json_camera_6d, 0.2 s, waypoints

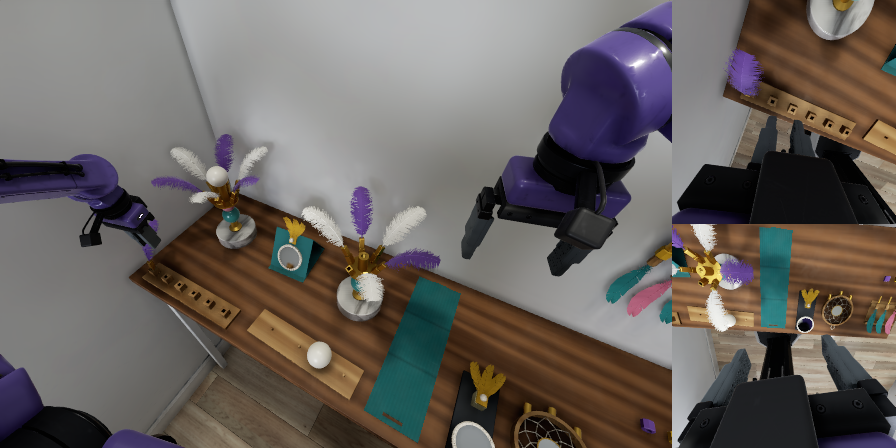R 220 36 369, 0 68 73, 97 18 -17, 94. L -456 40 722, 4 60 80, 96 19 -19, 20. Base. Camera 741, 0 -69 -73
{"right": {"position": [0.220, 0.036, 0.369], "rotation": [0.245, -0.707, 0.664, 0.969, 0.179, -0.167], "gripper": 0.094}, "left": {"position": [-0.456, 0.040, 0.722], "rotation": [0.264, -0.778, 0.570, 0.964, 0.186, -0.192], "gripper": 0.020}, "base": [0.000, 0.000, 0.000]}

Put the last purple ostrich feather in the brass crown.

{"right": {"position": [0.220, 0.036, 0.369], "rotation": [0.245, -0.706, 0.664, 0.970, 0.179, -0.167], "gripper": 0.094}, "left": {"position": [-0.516, 0.071, 0.763], "rotation": [0.433, -0.755, 0.493, 0.899, 0.321, -0.298], "gripper": 0.020}, "base": [0.000, 0.000, 0.000]}
